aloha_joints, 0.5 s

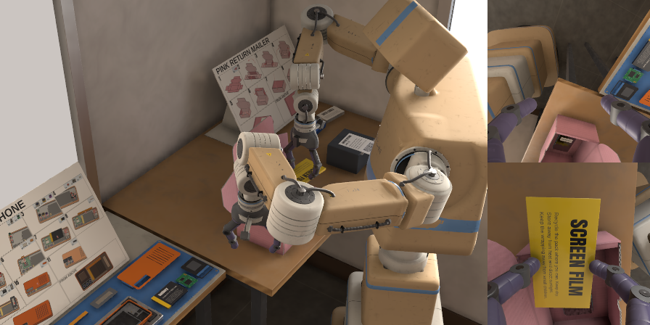R joints 101 37 -113 131 -72 -4 37, 285 -250 921, -1 -1 -100, -80 60 0, 54, tips 0 -40 146, 0 31 146. L joints 102 37 -92 109 -82 14 -19, 374 205 1019, -1 -17 -98, 100 -4 0, 72, tips 0 44 146, 0 -44 146. Torso joints 546. Base. Camera 227 1471 2135, 11 -82 -57, -99 -13 0
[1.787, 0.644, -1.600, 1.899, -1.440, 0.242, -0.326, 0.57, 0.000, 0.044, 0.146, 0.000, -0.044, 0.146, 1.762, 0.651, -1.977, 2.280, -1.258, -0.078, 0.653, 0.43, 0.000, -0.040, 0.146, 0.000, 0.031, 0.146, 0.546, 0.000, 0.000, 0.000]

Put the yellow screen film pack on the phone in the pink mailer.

[1.775, 0.646, -1.605, 1.900, -1.431, 0.230, -0.326, 0.57, 0.000, 0.044, 0.146, 0.000, -0.044, 0.146, 1.741, 0.286, -1.978, 1.938, -1.182, 0.016, 0.512, 0.31, 0.000, -0.032, 0.145, 0.000, 0.017, 0.143, 0.551, 0.000, 0.000, 0.000]
